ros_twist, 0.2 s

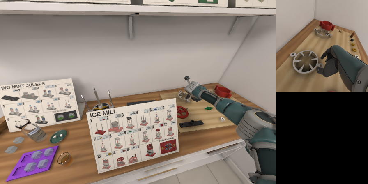R 740 -400 62, 39 9 -92, 20 -98 -1, 19, tips 15 23 124, 15 71 125, 6 44 74, -10 40 66, -21 39 60. Base. Head 3 37. Camera 141 0 570, 79 4 -61, 5 -100 0

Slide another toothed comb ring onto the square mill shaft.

twist: {linear: {x: 0.000, y: 0.000, z: -0.008}, angular: {x: 0.00, y: 0.00, z: 0.00}}
gripper: {position: 0.019}
thumb: {thumb_x: 0.000, thumb_y: 0.000, thumb_z: 0.000}
index: {index_x: 0.000, index_y: 0.000, index_z: 0.000}
middle: {middle_x: 0.000, middle_y: 0.000, middle_z: 0.000}
ring: {ring_x: 0.000, ring_y: 0.000, ring_z: 0.000}
little: {little_x: 0.000, little_y: 0.000, little_z: 0.000}
cmd_vel: {linear: {x: 0.000, y: 0.000}, angular: {z: 0.00}}
head: {pan: 0.00, tilt: 0.00}
